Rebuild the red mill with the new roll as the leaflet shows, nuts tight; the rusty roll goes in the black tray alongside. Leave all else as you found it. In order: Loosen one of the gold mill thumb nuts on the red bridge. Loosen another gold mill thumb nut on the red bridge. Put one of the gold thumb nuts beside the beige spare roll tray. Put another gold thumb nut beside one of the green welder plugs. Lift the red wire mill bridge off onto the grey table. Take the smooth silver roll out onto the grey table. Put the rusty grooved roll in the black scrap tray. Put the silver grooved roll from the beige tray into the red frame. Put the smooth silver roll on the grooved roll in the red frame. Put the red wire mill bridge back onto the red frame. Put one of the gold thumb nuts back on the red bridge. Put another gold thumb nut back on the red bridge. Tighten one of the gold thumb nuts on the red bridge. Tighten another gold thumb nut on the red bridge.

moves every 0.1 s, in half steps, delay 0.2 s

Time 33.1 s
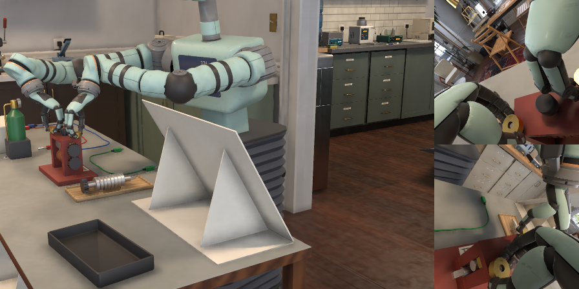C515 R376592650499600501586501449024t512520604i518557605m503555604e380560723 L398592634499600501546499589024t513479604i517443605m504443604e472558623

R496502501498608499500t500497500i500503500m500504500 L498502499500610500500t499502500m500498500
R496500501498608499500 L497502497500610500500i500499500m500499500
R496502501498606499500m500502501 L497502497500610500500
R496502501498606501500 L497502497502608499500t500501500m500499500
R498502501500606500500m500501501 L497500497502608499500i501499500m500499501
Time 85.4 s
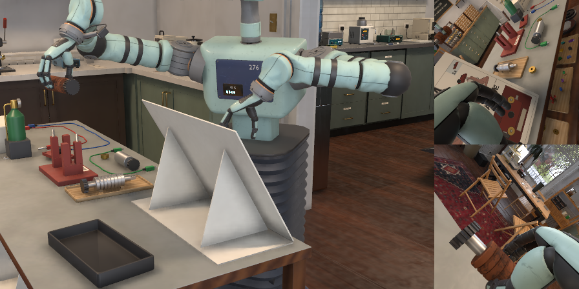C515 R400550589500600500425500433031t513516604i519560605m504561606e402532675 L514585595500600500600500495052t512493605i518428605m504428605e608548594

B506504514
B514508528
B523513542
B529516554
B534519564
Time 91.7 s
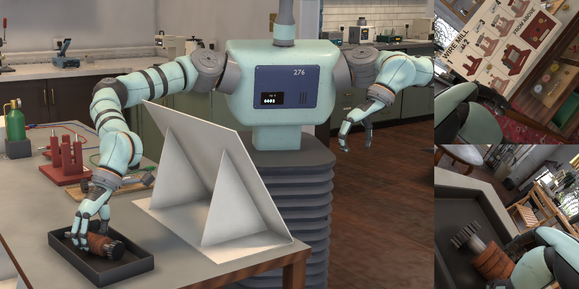C515 R435620508496600496444494418031t514516605i519560605m504560606e429561598 L581585564500600500591500541052t512493605i518428605m504428605e665548605

R499504496503500497500t500499500i500502500m500502500
R497504497503500497500t500499500i500502500m500502500
R497496497503500497500t500498500i500503500m500503500
R497468497t500493499i500508500m500507500
R497438497500500500500t500489499i499512500m500512500
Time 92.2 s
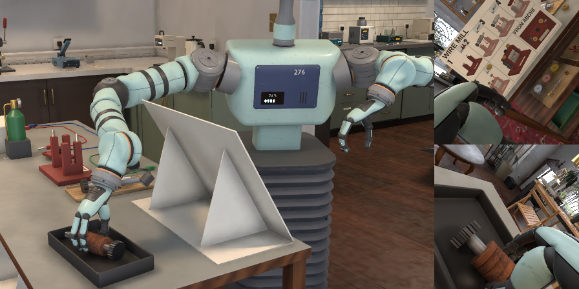C515 R435620508497600498444497417037t514513605i519563606m504563606e429561597 L581585564500600500591500541052t512493605i518428605m504428605e665548605

R498414499i499511500
R499398498498500501500t499495500i499506500m499507499
R499392496
R501394498501500502500
R510396497501498502500
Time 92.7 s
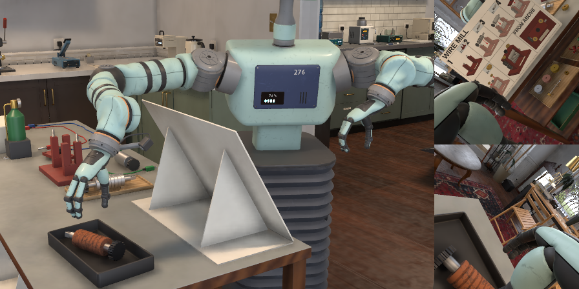C515 R435598508497600496444495418061t513502604i518575606m504575606e427553599 L581585564500600500591500541052t512493605i518428605m504428605e665548605

R520396497502492499500
R531398498503486497500e506452498
R537404501505482495500
R539416500505480495500
R535434499505482497500
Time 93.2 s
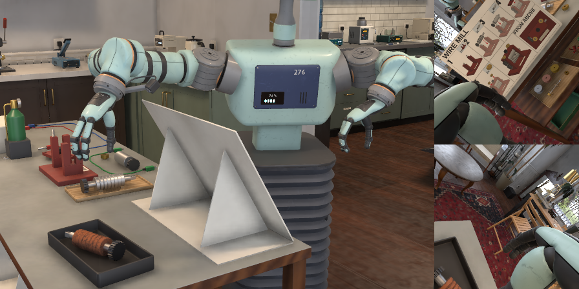C515 R441569508498600497450497413061t512502604i518576606m503576605e427542598 L581585564500600500591500541052t512493605i518428605m504428605e665548605

R520464497
hold
R497500497
hold
R497502497 B500500499
B496498492
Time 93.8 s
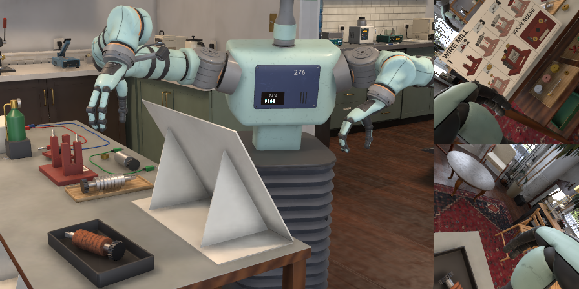C515 R447557509500600500459500409061t512502604i518576606m503576605e430537596 L581585564500600500591500541052t512493605i518428605m504428605e665548604

B489493480
B480488466
B473484453
B467482442
B462480434
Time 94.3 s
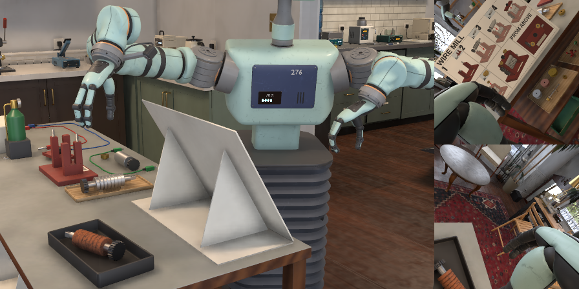C515 R436557518499600500453500412061t512502604i518576606m503576605e423537607 L573585565499600500593500536052t512493605i518428605m504428605e658548602

B459478429
B458478428
B459479429
B462480434
B468481442
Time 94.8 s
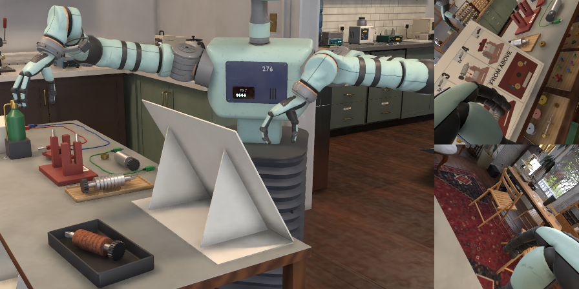C515 R390557572500600500433500426061t512502604i518576606m503576605e400537659 L535585583500600500599500511052t512493605i518428605m504428605e627548596

B474484453
B482488466
B489493480
B495496491
B498489489
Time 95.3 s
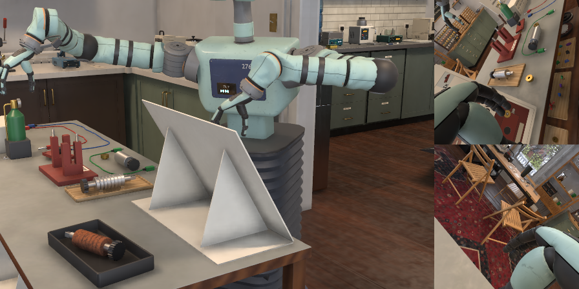C515 R363559621501600500419500441061t512502604i518576606m503576605e392536705 L507585603501600500600499491052t513493605i518428605m504428605e603548598

B496475477
B493462464
B492451455
B491444449
B491443448
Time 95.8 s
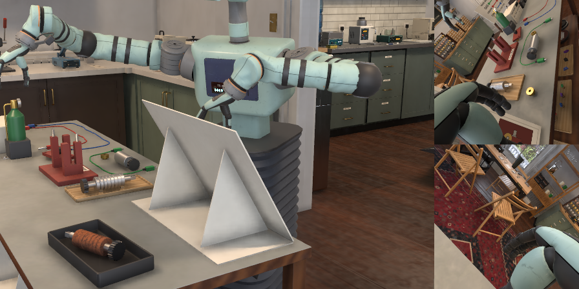C515 R352557639499600501415500447061t512502604i518576606m503576605e384536724 L493586610499600501599501483052t512493605i518428605m504428605e585548600

B492447451
B493454458
B494465467
B496479480
hold
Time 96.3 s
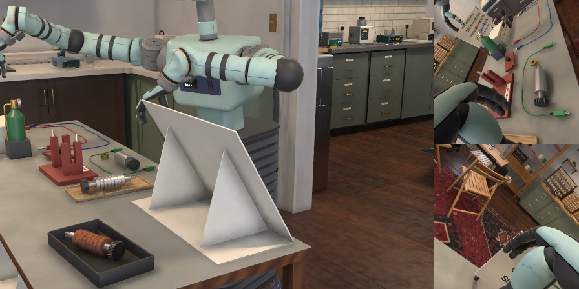C515 R316557694500600500407500464061t512502604i518576606m503576605e365537767 L451585639500600500594500465052t512493605i518428605m504428605e540548609

hold
hold
hold
hold
hold
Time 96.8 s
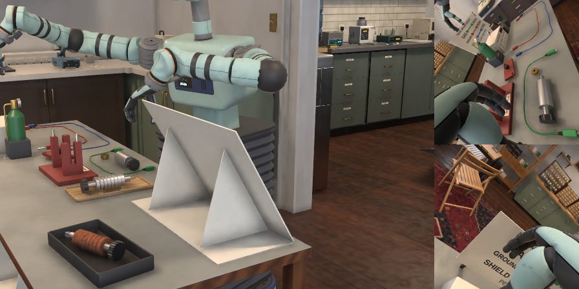C515 R313557703500600500406500467061t512502604i518576606m503576605e363537775 L445585644500600500593500462052t512493605i518428605m504428605e532548612

hold
hold
hold
hold
R526508489500492500500t500496500i500505500m500504500 L486506487498506499500t500503500i500497500m500497500
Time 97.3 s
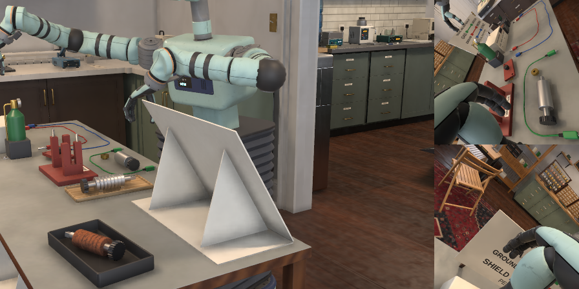C515 R312557704500600500405500467061t512502604i518576606m503576605e363537776 L444585645500600500593500462052t512493605i518428605m504428605e531548612

R559510479500484500500t500492500i500509500m500509500 L478510473497514495500
R579512471500478500500m500508500 L474514463496518493500
R590514466499474498500 L472518458494520493500
R594516465501474498500 L470518454492520494500
R594516463501474498500 L470518454492522494500
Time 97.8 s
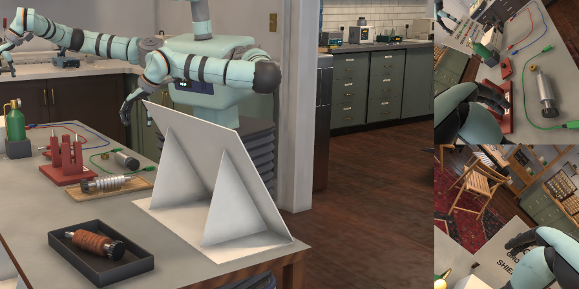C515 R324559700499600500409499458076t512496604i518584606m503583605e364536779 L441587639503600498589496454057t512495605i518426605m504426605e527550611

R594518463499474496500 L470518454494522493500
R592522466499474496500 L470518454494520493500
R587538469501474498500 L470516454492520494500
R577558472501476498500 L470516454492520494500
R558578477499484498500 L470518454492520494500
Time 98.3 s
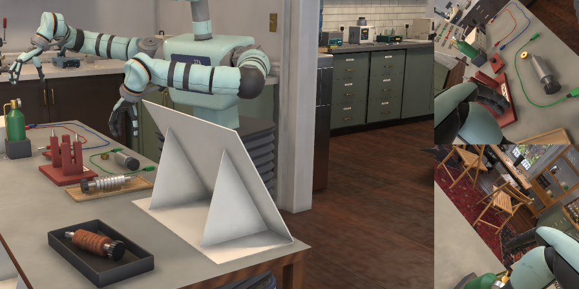C515 R350563690499600500422499437078t512494604i518585606m503585605e363537778 L434592626508599492577488437058t512496605i518426605m504426605e516553612

R537592484499494498500 L470520456492520494500
R525602492 L471524460492520494500
R515604494 L474530463492520494500
R509606496 L477538469494520493500
R507604496 L481546474495516495500
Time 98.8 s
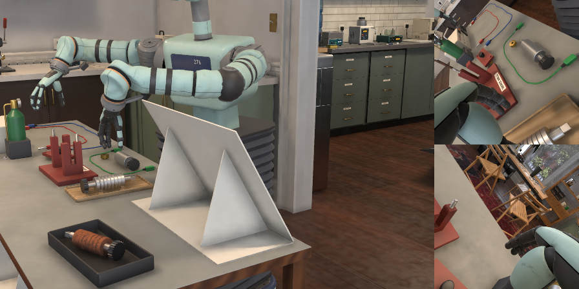C515 R365581685499600500430500429078t512494604i518585606m503585605e362546775 L428596615511598485564481425058t512496605i518426605m504426605e502555615

R507594496 L484544479495512497500
R508578498 L490536486495510497500
R502546499 L494522493
R498516501
hold
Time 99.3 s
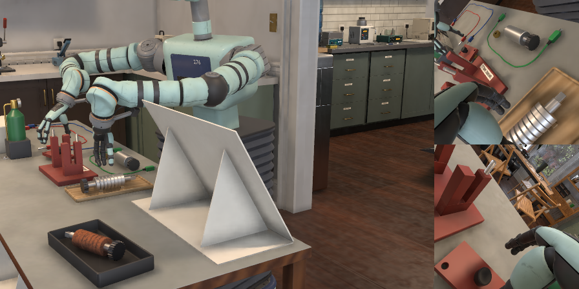C515 R368608684500600500430500428078t512494604i518585606m503585605e363561773 L424607608513597479550475417058t512496605i518426605m504426605e493559619

hold
hold
hold
L493502498
R494504502
L495500497
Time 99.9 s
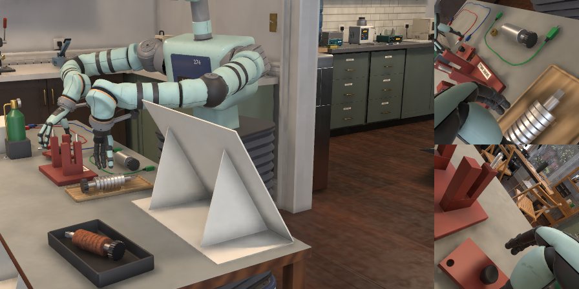C515 R369612684500600500430500428078t512494604i518585606m503585605e363562773 L424608607513597478549474417058t512496605i518426605m504426605e492560620

hold
hold
hold
L496530499495500497500t500495500i500506500m500505500
L496556499493502496500
L496558499i500506500m500505500
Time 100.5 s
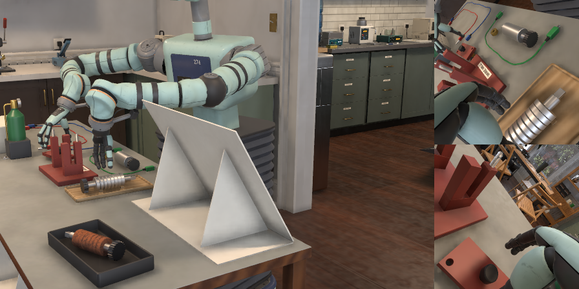C515 R369612684500600500430500428078t512494604i518585606m503585605e363562773 L423608607513597478549474417058t512496605i518426605m504426605e492560620

L495544497t500496500i500505500m500505500
L498524499t500496500i500505500m500505500
L498510499t500496500i500505500m500505500
Lt500496500i500505500m500505500
Lt500496500i500505500m500505500
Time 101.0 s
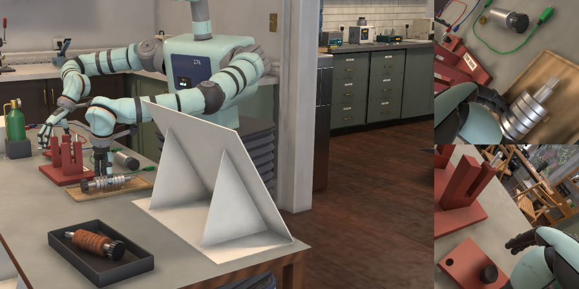C515 R369612684500600500430500428078t512494604i518585606m503585605e363562773 L423620607515596475548471417043t513489605i518434605m504433605e490565622

Lt500496500i500499500m500505500
R498502499 Lt500495500m500499500
Lt500493499i500505499m500502499
Lt502481495i499515497m500507498
Lt503470490i499522494m500513496
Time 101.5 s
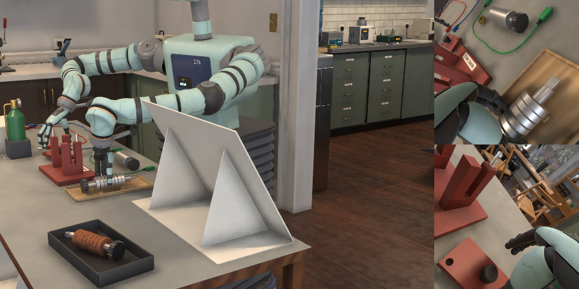C515 R369612684500600500430500428078t512494604i518585606m503585605e363562773 L423620607515596475548471417036t513485605i518436605m504437605e491566622

Lt503468488i499523493m500514496
L496496499t503468488i499524493m500514496
L496470499500498500500
L496436499501494502500
L496406501499488502500i500524492
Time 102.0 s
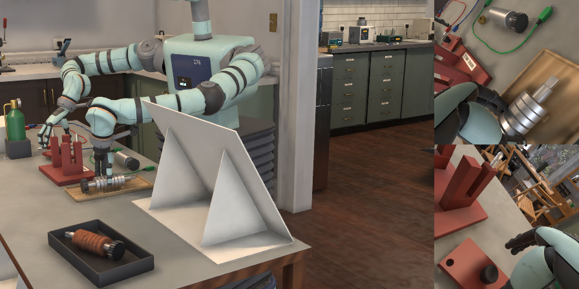C515 R369612684500600500430500428078t512494604i518585606m503585605e363562773 L423620607515596475548471417032t513482604i517438605m503438605e491566622

L495386503499482502500
L489384507499478504500e528436480
L484394510500476506500e523440486
L479422516502476506500e518458491
L476448521499474504500e515472494
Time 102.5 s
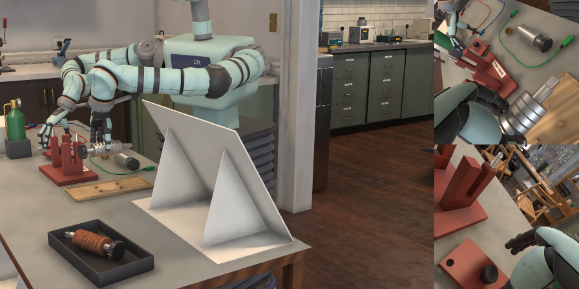C515 R369612684500600500430500428078t512494604i518585606m503585605e363562773 L422594607515596476561472426031t513482604i518438606m503438606e494553618

L474468521500470506500e518482491
L473476522500466508500e520484491
L473484524498464509500e516488492
L469484525498464509500e517488495
L468490529500464508500e512488497
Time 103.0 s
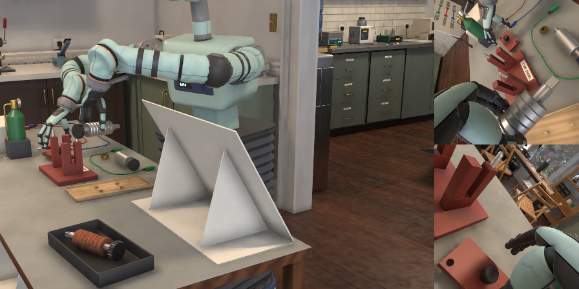C515 R369612684500600500430500428078t512494604i518585606m503585605e363562773 L416584613516597479581476447031t513482604i518438606m503438606e495546617

L465494532498464509500e508490498
L463494532498464509500e502488499
L463494532498464509500e498486501
L463496532498466509500e495486503
L463496532500466508500e493482506
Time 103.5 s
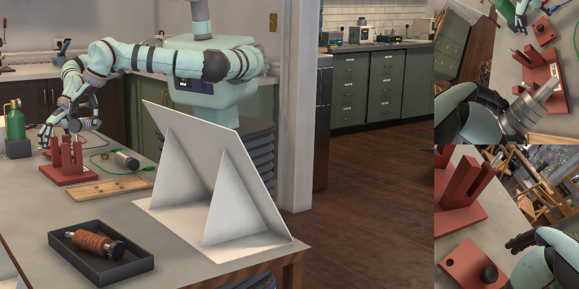C515 R369612684500600500430500428078t512494604i518585606m503585605e363562773 L408582621514597483596482478031t513482604i518439606m503438606e494543618

L463494534500464508500e487484507
L463496534498464509500e484482510
L463496532498464507500
L463494532498464509500
L465496532498464509500
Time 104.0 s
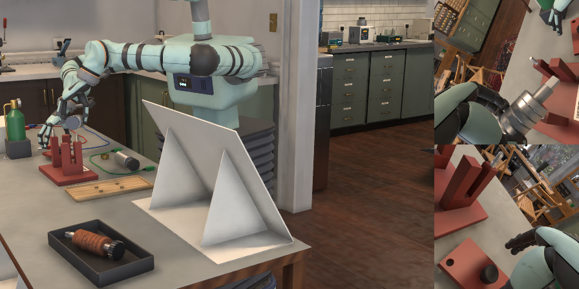C515 R369612684500600500430500428078t512494604i518585606m503585605e363562773 L399582630512598486599490512031t513482604i518439606m503438606e487539622

L465496532498464509500
L468502529498464509500
L473510524498466507500
L479526516497474505500
L485538512499482504500
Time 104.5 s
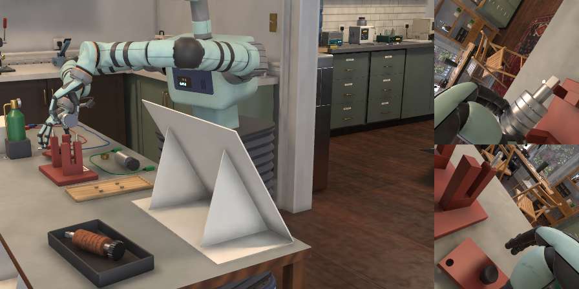C515 R369612684500600500430500428078t512494604i518585606m503585605e363562773 L390583638509599488589497545031t513482605i518439606m503438605e476536630

L491526506
hold
hold
hold
Lt501467487m500514495
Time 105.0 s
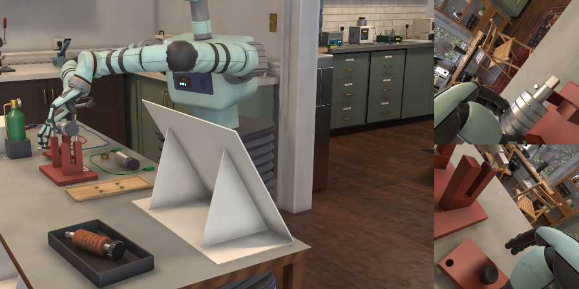C515 R369612684500600500430500428078t512494604i518585606m503585605e363562773 L388590640508599489584500555031t513483605i518439605m503438605e472538633

L496496501
L496496501500498500500
L497496503
hold
hold
hold
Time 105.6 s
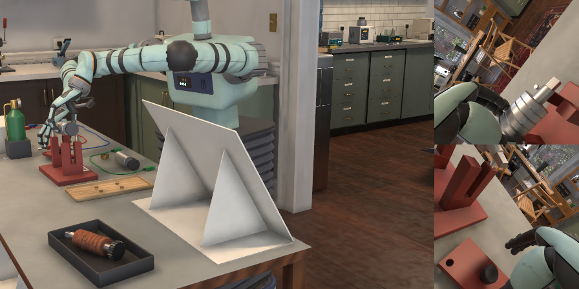C515 R369612684500600500430500428078t512494604i518585606m503585605e363562773 L388590640508599489583500555031t512483604i518439605m503438605e472538633

L496502499501500502500
L496508499502500501500
L496510501504500501500
L494510502502500501500
L494512502501500502500
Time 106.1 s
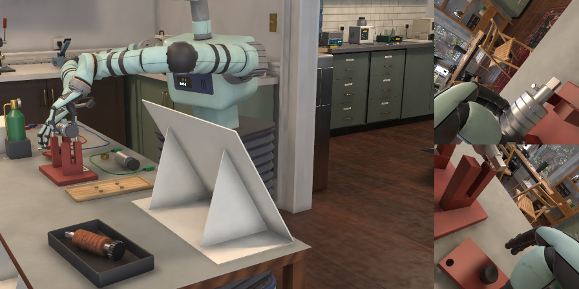C515 R369612684500600500430500428078t512494604i518585606m503585605e363562773 L388592641507599490583500555031t512483604i518439605m503438605e472539633

L495514503502500501500
L497514503505500503500
L498512499505500503500
L498508499
L496500501t504467488
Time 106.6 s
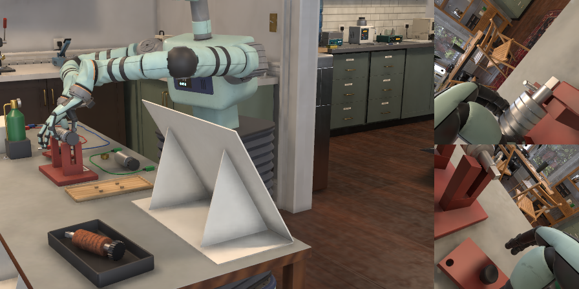C515 R369612684500600500430500428078t512494604i518585606m503585605e363562773 L388596641505600493583500555031t511483604i518439605m503438605e472542632

hold
hold
L498506499505500505500
L499520496510500508500
L499532496
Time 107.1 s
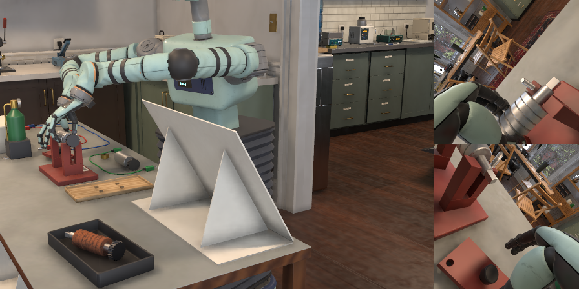C515 R369612684500600500430500428078t512494604i518585606m503585605e363562773 L388597641504600494583500555031t512483605i518439605m503439605e473543632

L497536497
L496540501
L496538501
L496532501
L496520499
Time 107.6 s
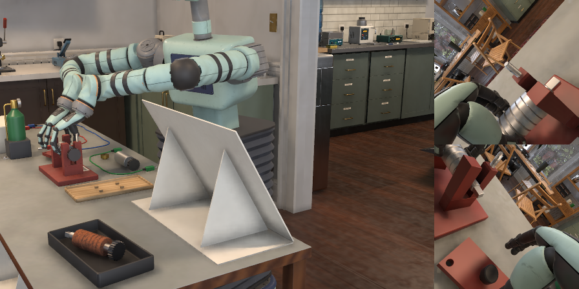C515 R369612684500600500430500428078t512494604i518585606m503585605e363562773 L388608641501600498583500555031t512483605i518439605m503439605e474550631

L498510499
hold
hold
L496502501502500499500t503474492i499517495m501511496
Lt501491498i500506499m500504499
L496500499501500498500t500501500i500499500m500499500
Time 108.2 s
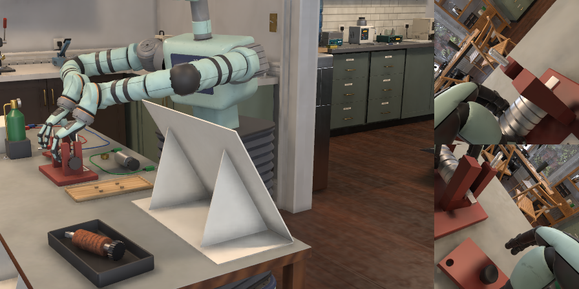C515 R369612684500600500430500428078t512494604i518585606m503585605e363562773 L388612641501600498583500555031t512483605i518439605m503439605e474554631

L496500499501500496500t500501500i500499500m500499500
L496494501503500495500t500501500i500498500m500498500
L496484501t500501500i500498500m500498500
L496454499500500500500t500506500i500495500m500495500
L500428500499500502500t501510500i500490500m500490500e518448481
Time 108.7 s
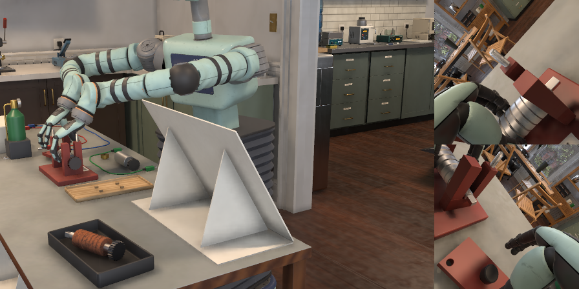C515 R369612684500600500430500428078t512494604i518585606m503585605e363562773 L388612641503600500583497555037t512486605i518437606m503437606e474553631

L515420511497500503500t501512500i500486500m500486500
L533428524499500502500i500491500m500491500
L558456539t500504500
L575486549
L582500553
